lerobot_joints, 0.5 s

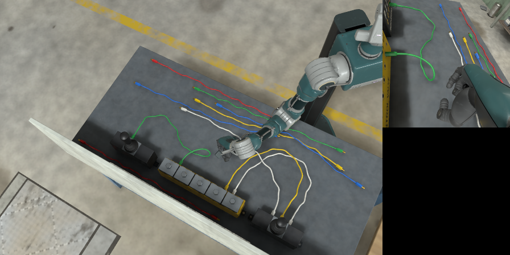R joints -1 12 64 112 -28 -116 101, 139 -579 108, 19 -24 -95, -98 -14 -16, 13, tips 17 27 107, 17 67 108, 6 43 74, -10 40 66, -21 39 60. Torso joints 782. Base. Camera 666 -712 1760, -39 2 -92, 25 96 -9
{"j1.pos": -0.9, "j2.pos": 12.1, "j3.pos": 63.5, "j4.pos": 112.1, "j5.pos": -27.6, "j6.pos": -115.7, "j7.pos": 100.7, "grip.pos": 13, "thumb_x.pos": 17.1, "thumb_y.pos": 27.5, "thumb_z.pos": 106.8, "index_x.pos": 17.4, "index_y.pos": 66.9, "index_z.pos": 108.1, "middle_x.pos": 5.9, "middle_y.pos": 43.5, "middle_z.pos": 74.2, "ring_x.pos": -9.9, "ring_y.pos": 40.0, "ring_z.pos": 66.1, "little_x.pos": -21.5, "little_y.pos": 39.3, "little_z.pos": 59.6, "t1.pos": 781.9, "forward.pos": 0.0, "left.pos": 0.0, "turn_left.pos": 0.0}

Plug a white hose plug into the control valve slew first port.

{"j1.pos": 4.9, "j2.pos": 12.7, "j3.pos": 80.9, "j4.pos": 106.7, "j5.pos": -38.6, "j6.pos": -109.8, "j7.pos": 94.9, "grip.pos": 13, "thumb_x.pos": 17.1, "thumb_y.pos": 27.4, "thumb_z.pos": 106.8, "index_x.pos": 17.4, "index_y.pos": 66.6, "index_z.pos": 108.0, "middle_x.pos": 5.8, "middle_y.pos": 43.8, "middle_z.pos": 73.8, "ring_x.pos": -10.0, "ring_y.pos": 40.1, "ring_z.pos": 65.7, "little_x.pos": -21.4, "little_y.pos": 39.5, "little_z.pos": 58.9, "t1.pos": 781.2, "forward.pos": -0.1, "left.pos": 0.2, "turn_left.pos": 0.0}
